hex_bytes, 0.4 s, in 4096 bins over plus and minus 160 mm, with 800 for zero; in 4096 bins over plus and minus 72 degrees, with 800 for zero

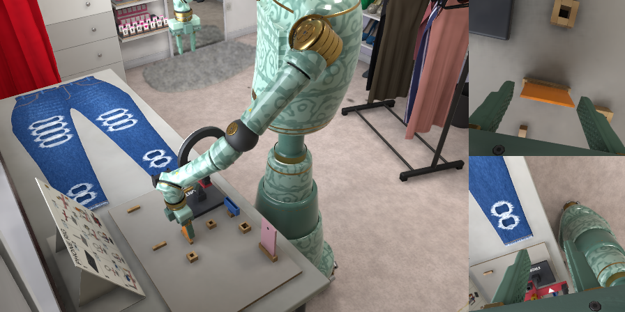R -199 684 1559, 0 100 0, 89 0 46, 41. L -192 1076 998, 11 99 8, 56 0 -83, 75. Base. Camera 1144, -1 61 79, 100 2 0

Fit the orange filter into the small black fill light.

800800800800800800A197FC8047FE80080080080B800800800
